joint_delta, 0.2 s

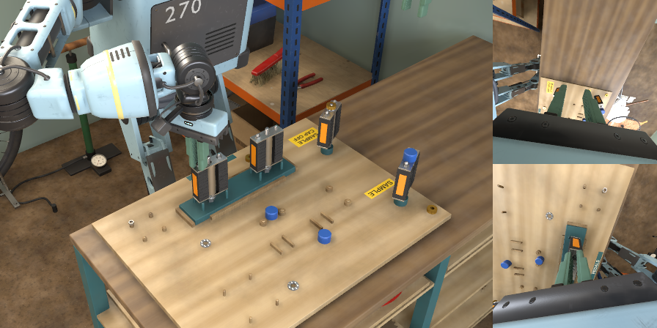R joints 86 51 -80 122 80 -93 134, 380 -217 986, -1 0 -100, -91 -42 0, 9. L joints 102 53 -64 104 96 -115 -37, 436 298 1176, 0 0 -100, 100 1 0, 32. Torso joints 499. Base. Camera 1187 -723 1762, -61 47 -64, 61 79 0

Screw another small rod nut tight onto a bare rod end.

R500500500501500500496515 B500500500
